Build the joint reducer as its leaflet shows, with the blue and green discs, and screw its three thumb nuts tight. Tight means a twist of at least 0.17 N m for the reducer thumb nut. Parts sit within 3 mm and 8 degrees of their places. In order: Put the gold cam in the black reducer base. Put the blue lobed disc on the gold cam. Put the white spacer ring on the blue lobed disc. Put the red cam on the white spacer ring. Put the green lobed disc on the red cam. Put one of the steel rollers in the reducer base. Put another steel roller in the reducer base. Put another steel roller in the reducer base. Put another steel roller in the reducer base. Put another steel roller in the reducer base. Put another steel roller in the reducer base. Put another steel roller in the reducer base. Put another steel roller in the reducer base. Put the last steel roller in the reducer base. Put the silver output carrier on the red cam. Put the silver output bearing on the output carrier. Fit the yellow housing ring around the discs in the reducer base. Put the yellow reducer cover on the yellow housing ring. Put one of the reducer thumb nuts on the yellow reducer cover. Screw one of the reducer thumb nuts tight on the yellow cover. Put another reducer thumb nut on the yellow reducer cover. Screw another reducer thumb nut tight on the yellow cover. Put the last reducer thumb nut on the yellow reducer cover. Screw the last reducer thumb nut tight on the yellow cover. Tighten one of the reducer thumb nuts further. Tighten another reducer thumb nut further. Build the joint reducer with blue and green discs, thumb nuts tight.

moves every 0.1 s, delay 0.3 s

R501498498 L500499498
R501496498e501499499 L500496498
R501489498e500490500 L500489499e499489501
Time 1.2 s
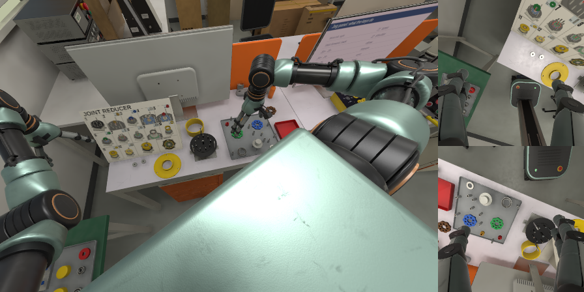C560 R530629350500600500420500440126t500425646i512574647m488574647e604561324 L361629318500600500580500560126t500575645i512426647m488426647e408590256

R502481498e500477502 L500481499e499482501
R502475498e500468503 L500476498e499478501
R502474497e500470502 L500475498e499477501
R501476497e500478500 L500477498e499477501
R501479498e500484499 L500480498e500478500
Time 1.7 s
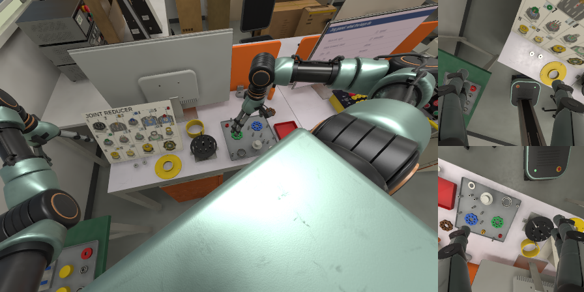C560 R530628350500600500420500440126t500425646i512574647m488574647e604560324 L361628318500600500580500560126t500575645i512426647m488426647e407590256

R502485499e501498495 L500486498e500480500
L500493498
hold
hold
L500498499
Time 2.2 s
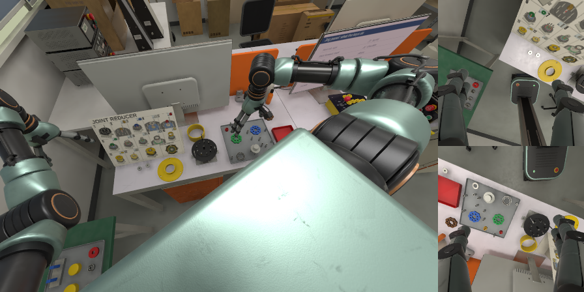C560 R530629350500600500420500440126t500425646i512574647m488574647e604560324 L361629318500600500580500560126t500575645i512426647m488426647e407590256

hold
L500498499
L499496503502500501500
L499492510505501503500
L497486521508502506500
R501498498 L495481531511502508500
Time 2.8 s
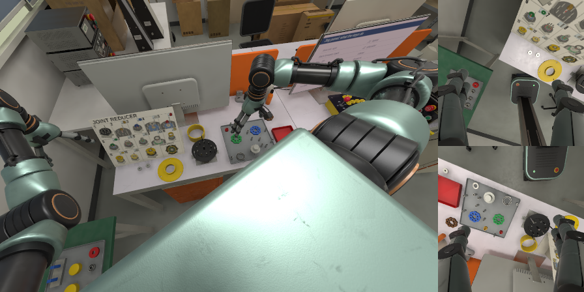C560 R530629350500600500420500440126t500425646i512574647m488574647e605561324 L361629318500600500580500560126t500575645i512426647m488426647e408589256

L494477538514503510500
L493473545516503512500
L493472547517503513500
L493472547518503513500
L492472548518504513500
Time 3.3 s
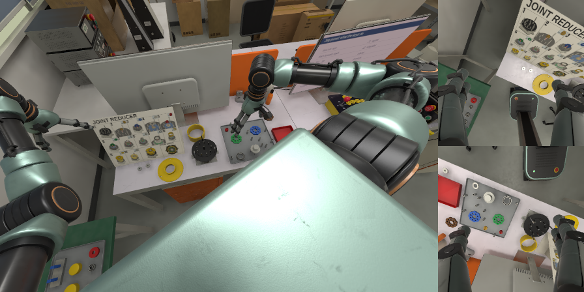C560 R530629350500600500420500440126t500425646i512574647m488574647e604562324 L358621332488598517582500557126t500575645i512426647m488426647e409586260

L492473546517504513500
L493476540515503511500
L494480533513502509500
L496486522510501507500
L498491512506501504500
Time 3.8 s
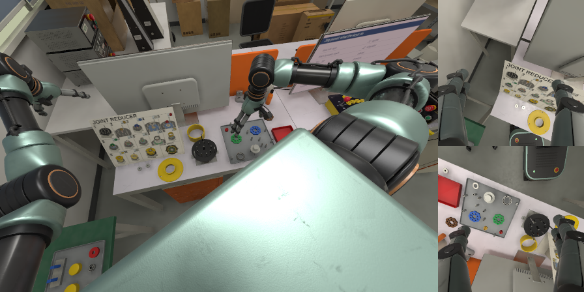C560 R530629350500600500420500440126t500425646i512574647m488574647e604562324 L354606360469583546585503552126t500575645i512426647m488426647e412577266

L499496503
L499497499501500501500
hold
hold
hold
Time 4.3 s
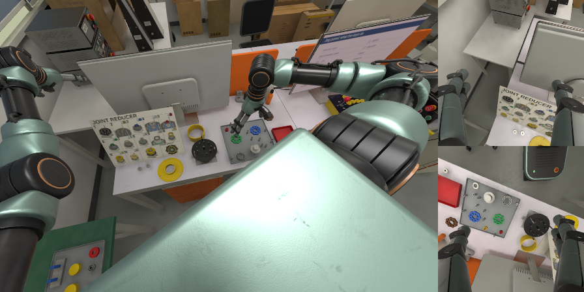C560 R530629350500600500420500440126t500425646i512574647m488574647e604562324 L352599372462572558586504551126t500575645i512426647m488426647e413571269

hold
L500499496
L500498495
hold
hold
hold
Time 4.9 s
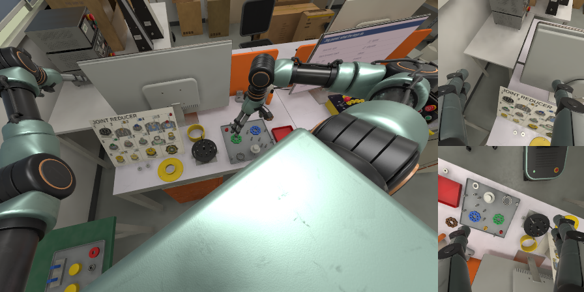C560 R530629350500600500420500440126t500425646i512574647m488574647e604562324 L352599371462572558586505551126t500575645i512426647m488426647e413572269

R502499499500504500500t500507500i500493500m500493500 L503502493499500499500
R503500502500509500500t500512500i500488500m500488500 L506507487498500498500
R504502505500518500500t500511500i500489500m500489500 L511516478496500497500
R505503508501526500500t500509499i500490499m500490499 L515521469493501496500
R507505511501533500500t500507500i500489500m500489500 L519528460491501494500
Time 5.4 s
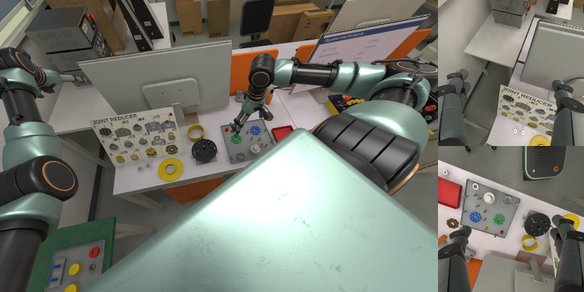C560 R530629351500600499416500445118t500432646i512567647m488567647e604562324 L353601369463573557586504551126t500575645i512426647m488426647e414575268

R508506513500537500500t500506500i500489500m500489500 L521531456490500493500
R508507512500539500500t500506500i500488500m500488500 L522534454489500493500
R508507512500539500500t500507500i500489500m500489500 L522534454488501493500
R509508512501540500500t500507500i500489500m500489500 L522535453488501493500
R510509511501540500500t500508500i500488500m500488500 L522535454488500493500
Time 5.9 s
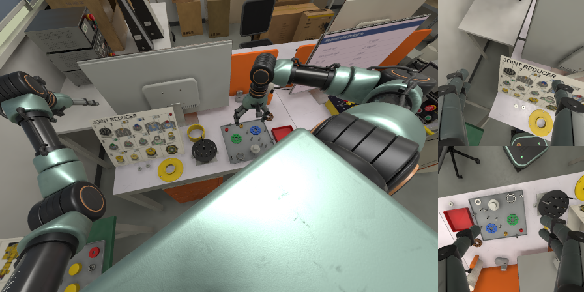C560 R533633358500600499400500504089t500444646i512550647m488550647e604567322 L363616349471585545587503549126t500575645i512426647m488426647e420595259

R511510511500540500500t500509500i500488500m500488500 L523535453488500492500
R512511511500540500500t500509500i500488500m500488500 L522534454489500492500
R513512510501540500500t500509500i500488500m500488500 L522535455489501493500
R513513510501539500500t500510500i500495500m500495500 L522535455489501493500
R514514510500540500500t500512500i500494500m500494500 L522534454488500493500
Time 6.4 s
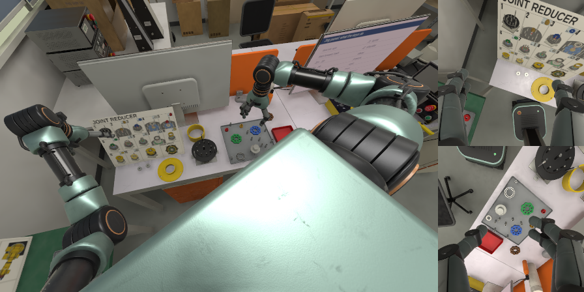C560 R537638365500600499425500566062t500455646i512534647m488534647e604569322 L375634326482594528588502548126t500575645i512426647m488426647e427608250

R515516508500541500500t500512500i500497500m500497500 L522534454488500493500
R516516507500541500500t500503499i500496499m500496499 L520531458490500493500
R516516506501540500500t500512496i500489497m500489497 L516526465492501494500
R515516506501539500500t500504499i500497499m500497499 L511518476494501496500
R515516506500540500500t500513497i500493498m500493498 L507511485496500498500
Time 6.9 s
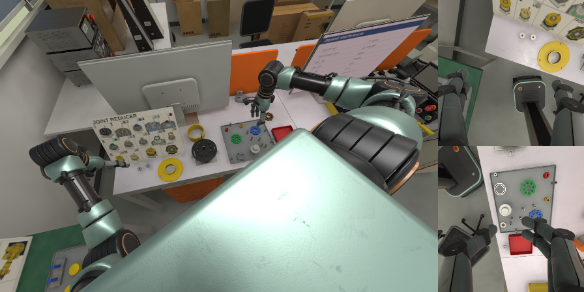C560 R546647371500600499499501600036t500471646i512524647m488524647e604572320 L388655300496600507588500547126t500575645i512426647m488426647e436620234

R515516506500540500500t500499502i500505502m500505502 L503505493
R515515506500540500500
R515515506500540500500
R516516506501540499500i500503500m500503500 L499499498
R516516505501540499500
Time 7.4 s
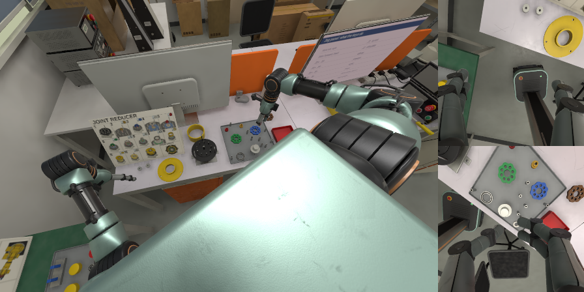C560 R554657375499600500568501574026t500478645i512521646m488521646e604576317 L392661293500600501588500547126t500575645i512426647m488426647e438622230

R514515505500539500500
R513514505500535500500
R511511504501529500500 L500499499
R508507502501521500500
R505504501500512499500
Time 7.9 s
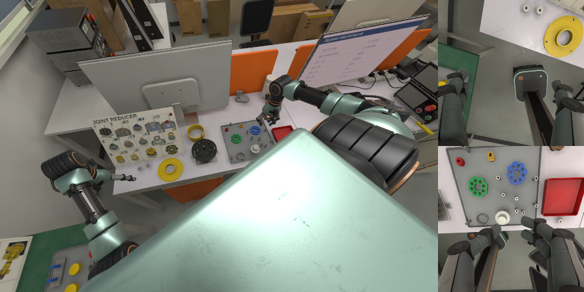C560 R561665379499600500599501516031t500476646i512524646m488524646e603582315 L392660293500600501588500547126t500575645i512426647m488426647e438622230

R502501500500506499500
hold
hold
hold
hold
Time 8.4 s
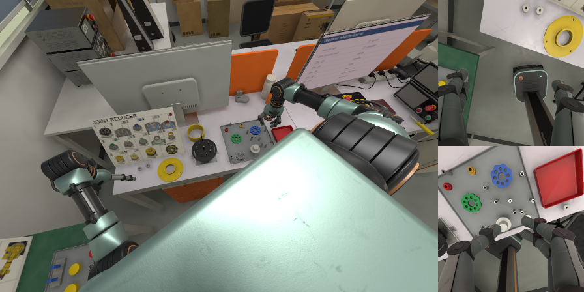C560 R565669381500600500599500487031t500476646i512524646m488524646e601586314 L392660293500600501588500547126t500575645i512426647m488426647e438622230

R500498497
R500497496
hold
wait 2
B500497503
B499489515
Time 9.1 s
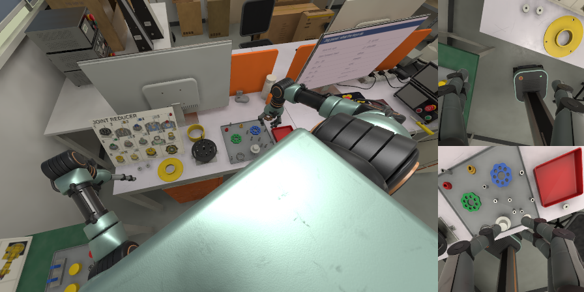C560 R565669380500600500599500488031t500476646i512524646m488524646e602585314 L392660293500600501588500547126t500575645i512426647m488426647e438622230

B499476533
B499465548
L504499501499500500500 B499456559
B499452564
B499452563
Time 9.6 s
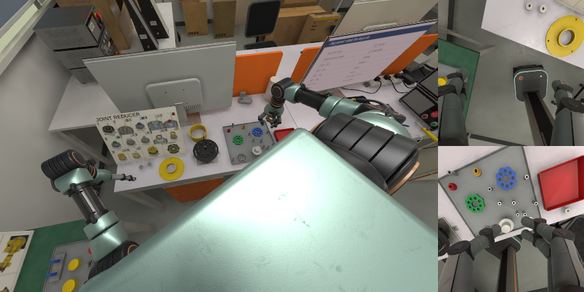C560 R565668381501600500599499488031t500476646i512524646m488524646e604585316 L392661293500600501588499547126t500575645i512426647m488426647e439622232

L499499500 B499458557
B499468544
B500480528
B500493511
hold
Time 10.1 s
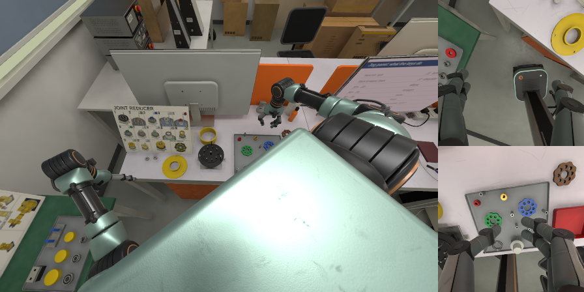C560 R564669380500600500599500488031t500476646i512524646m488524646e600585314 L391660293500600500588500547126t500575645i512426647m488426647e436622230

hold
hold
hold
hold
hold
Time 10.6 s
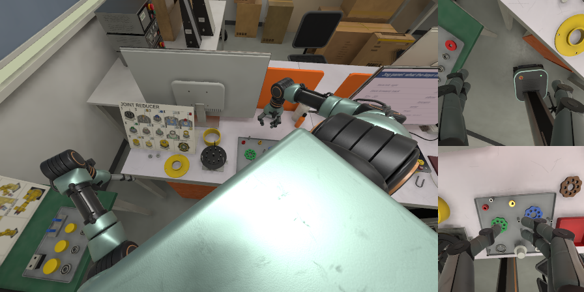C560 R565668380501600500599499488031t500476646i512524646m488524646e603584315 L391661293500600500588500547126t500575645i512426647m488426647e438622231

hold
hold
hold
R500504499
R501513499500499499500
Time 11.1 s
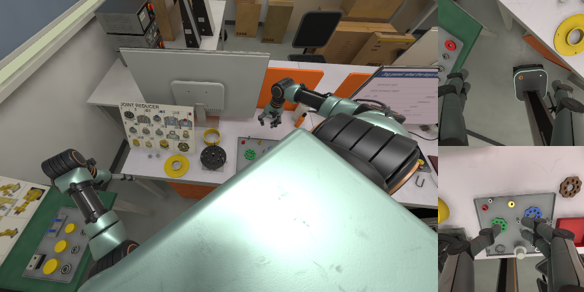C560 R565669380500600500599500488031t500476646i512524646m488524646e602585314 L392660293500600500588500547126t500575645i512426647m488426647e437622231

R501525499500497499500
R500537499500496499500
R499548499500497498500
R499552499501498498500
R499551498
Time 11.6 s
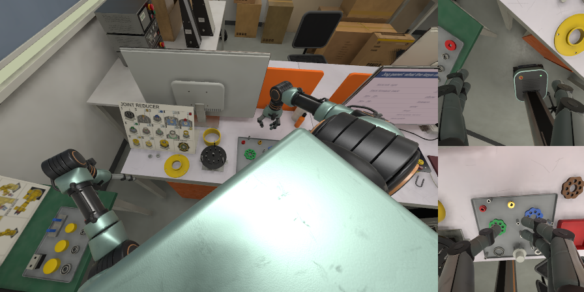C560 R565674380501600500599499490031t500476646i512524646m488524646e599591312 L392660293500600500588500547126t500575645i512426647m488426647e437622231

R500542498501499499500
R500529499
R500518499
R500507499
hold
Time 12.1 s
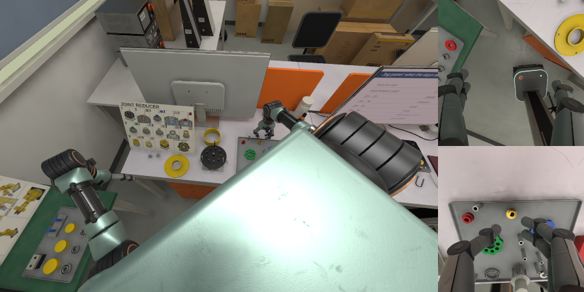C560 R565703380503600499600497494031t500476646i512524646m488524646e579610310 L392660293500600500588500547126t500575645i512426647m488426647e438622231

hold
hold
R500502499500499500500
R500507499500498500500
R500513499
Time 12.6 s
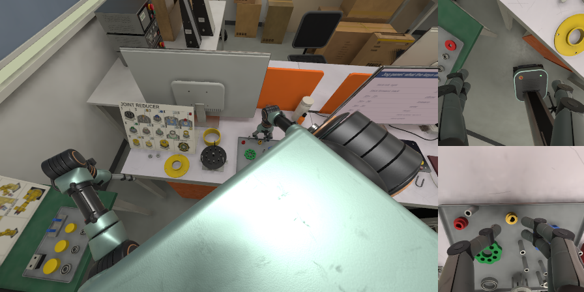C560 R565706380503600500600497494031t500476646i512524646m488524646e577611311 L392660293500600500588500547126t500575645i512426647m488426647e438622231

R500517499
R500515500
R500510499
hold
hold
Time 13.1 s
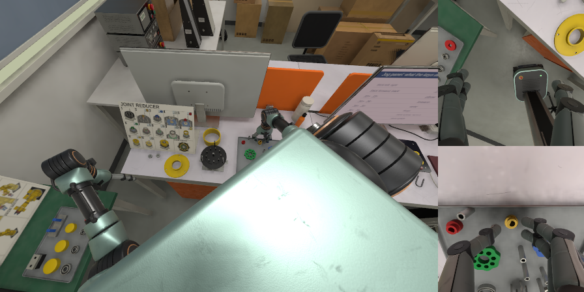C560 R565712380503600500600497495031t500476646i512524646m488524646e572612313 L392660293500600500588500547126t500575645i512426647m488426647e438622231

hold
R500499498
R499500499
R499501499
R500501499
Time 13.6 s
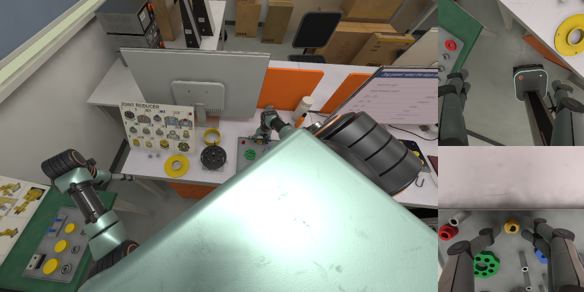C560 R565715380503600500600497496031t500476646i512524646m488524646e569613314 L392660293500600500588500547126t500575645i512426647m488426647e438622231

R500501498
R500501498
R500502499
R500498499t500499500
hold
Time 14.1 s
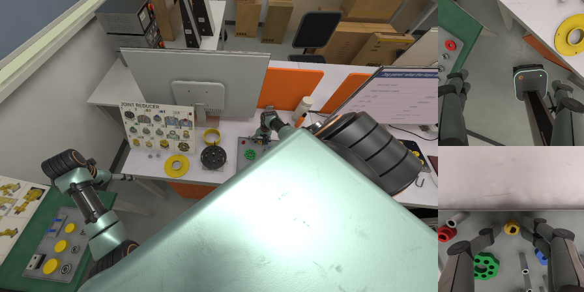C560 R565716380503600500600497496031t500476646i512524646m488524646e568613314 L392660293500600500588500547126t500575645i512426647m488426647e438622231

hold
R500499499
hold
hold
R500499498t500505500i500495500m500495500
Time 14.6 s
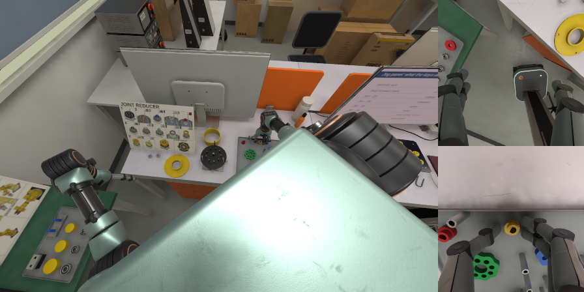C560 R565716380503600500600497496031t500475645i512524646m488524646e568613314 L392660293500600500588500547126t500575645i512426647m488426647e438622231

R500500499
Rt500505500
Rt500505500i500495500m500495500
Rt500505500i500495500m500495500
R501500498500500500500t500505500i500495500m500495500
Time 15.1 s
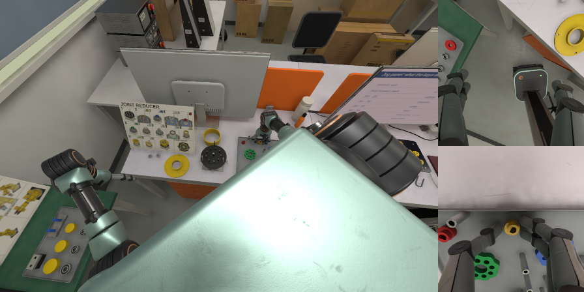C560 R565716381503600500600497496025t500479645i512521647m488521646e568613315 L392660293500600500588500547126t500575645i512426647m488426647e438622231

R501500498t500501500i500499500m500499500
Rt500505498i500497499m500497499
Rt500509496i500494497m500494497
Rt500511496i500492497m500492497
hold
Rt500511496m500491497
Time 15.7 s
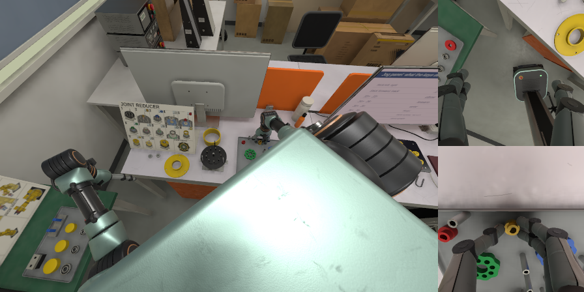C560 R565716381503600500600497496018t500482646i512516647m488517647e568612315 L392660293500600500588500547126t500575645i512426647m488426647e438622231

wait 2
R496497496500496500500
R489494494500491500500
R478488490500483500500
R469483485500475500500
R460479480500468500500
R453477478500463500500
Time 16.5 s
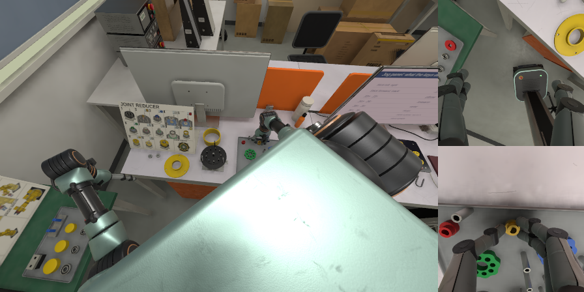C560 R562715379503600500600497505016t500483645i512516646m488516646e570614311 L392660293500600500588500547126t500575645i512426647m488426647e438622231

R450476477500461501500
R451476478500461501500
R451475477500460500500
R452476477500461500500
R451476477500461500500
